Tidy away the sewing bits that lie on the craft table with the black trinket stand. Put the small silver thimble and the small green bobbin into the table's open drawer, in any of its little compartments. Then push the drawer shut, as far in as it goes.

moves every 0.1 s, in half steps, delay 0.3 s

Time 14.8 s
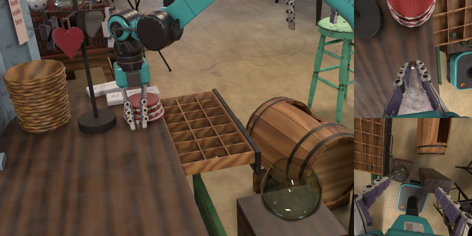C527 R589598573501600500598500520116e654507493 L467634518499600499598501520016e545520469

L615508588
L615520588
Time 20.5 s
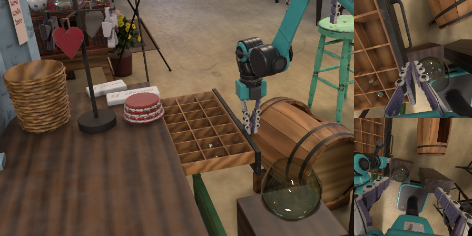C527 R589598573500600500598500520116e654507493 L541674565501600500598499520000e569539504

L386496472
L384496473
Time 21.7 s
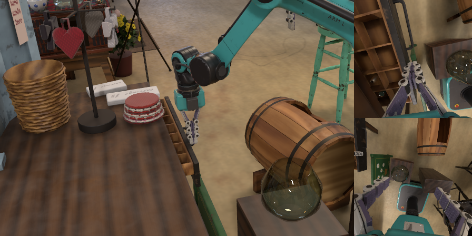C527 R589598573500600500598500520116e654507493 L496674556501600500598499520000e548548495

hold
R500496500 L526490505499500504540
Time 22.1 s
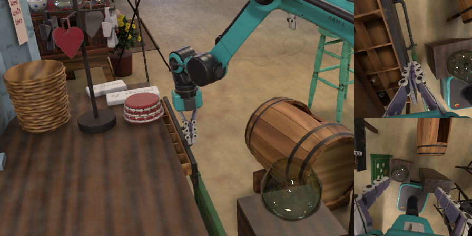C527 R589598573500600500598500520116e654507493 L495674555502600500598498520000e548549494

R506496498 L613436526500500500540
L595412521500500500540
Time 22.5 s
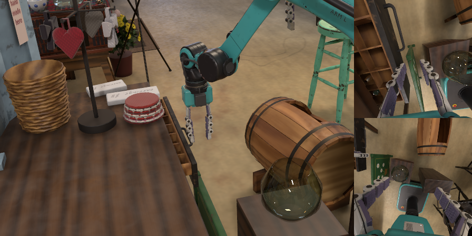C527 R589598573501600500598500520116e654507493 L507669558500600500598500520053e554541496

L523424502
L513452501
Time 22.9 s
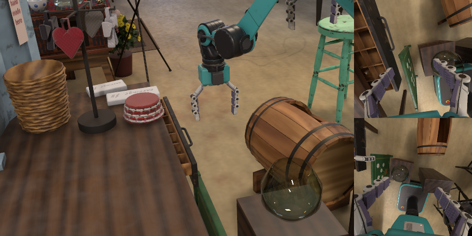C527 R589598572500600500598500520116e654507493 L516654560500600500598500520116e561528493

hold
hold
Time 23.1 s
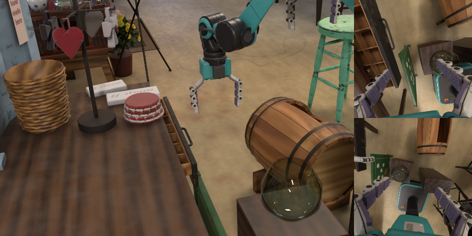C527 R589598573500600500598500520116e654507493 L517652560500600500598500520116e562527493

hold
hold
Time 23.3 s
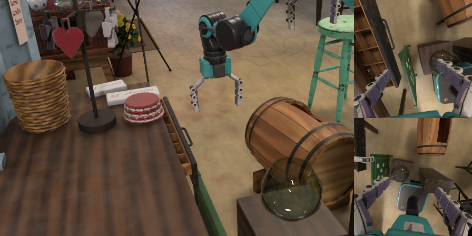C527 R589598573500600500598500520116e654507493 L517652560500600500598500520116e562527493

hold
hold
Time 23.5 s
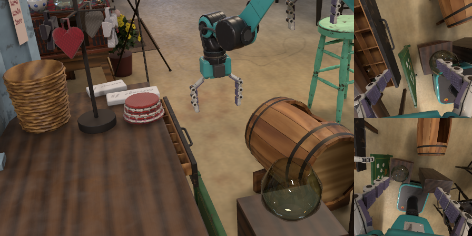C527 R589598573500600500598500520116e654507493 L517652560500600500598500520116e562526493

hold
hold
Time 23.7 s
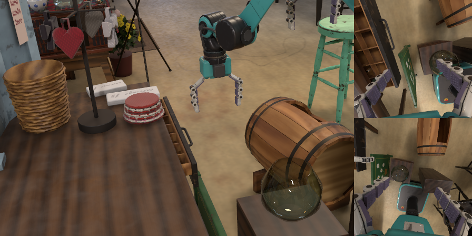C527 R589598573500600500598500520116e654507493 L517652560500600500598500520116e562526493

hold
hold
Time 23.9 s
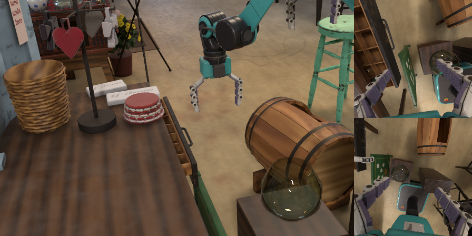C527 R589598573500600500598500520116e654507493 L517652560500600500598500520116e562527493

done
